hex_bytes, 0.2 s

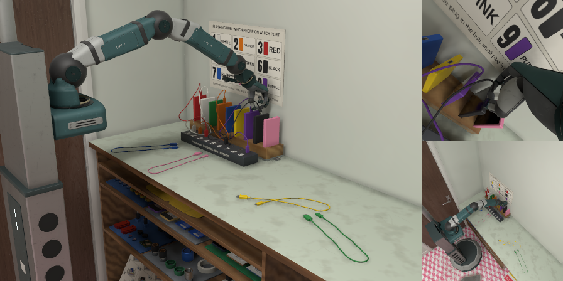R 191 554 2028, 9 100 -3, 80 -5 60, 2, tips 18 34 107, 18 57 108, 7 45 63. Base. Camera 732, 0 32 95, 100 1 0

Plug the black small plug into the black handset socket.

80B7FD8368138147FCFE9800800800800800800800800800800800800
